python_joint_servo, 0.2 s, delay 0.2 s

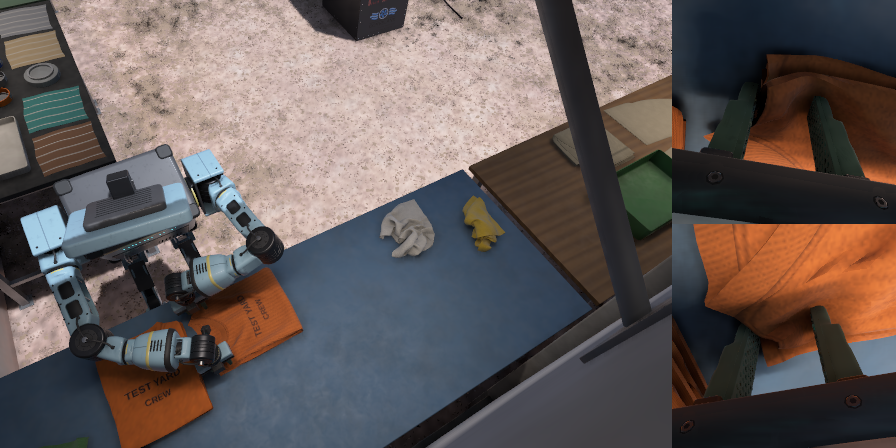R joints 110 5 -86 68 83 -82 62, 570 35 817, 0 14 -99, 0 99 14, 40. L joints 128 13 -109 121 89 -79 107, 346 40 817, 1 14 -99, 0 99 14, 39. Torso joints 358. Base. Camera 1091 51 2323, -45 33 -83, 52 85 6
right.servo_j([1.927, 0.089, -1.495, 1.184, 1.450, -1.438, 1.090])
right.gripper.move(0.040)
left.servo_j([2.237, 0.225, -1.905, 2.107, 1.562, -1.376, 1.861])
left.gripper.move(0.039)
torso.move(0.358)
base.move(0.000, 0.000, 0.000)

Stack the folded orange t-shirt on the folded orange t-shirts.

right.servo_j([1.919, 0.089, -1.491, 1.185, 1.446, -1.423, 1.089])
right.gripper.move(0.035)
left.servo_j([2.237, 0.221, -1.913, 2.105, 1.563, -1.387, 1.863])
left.gripper.move(0.033)
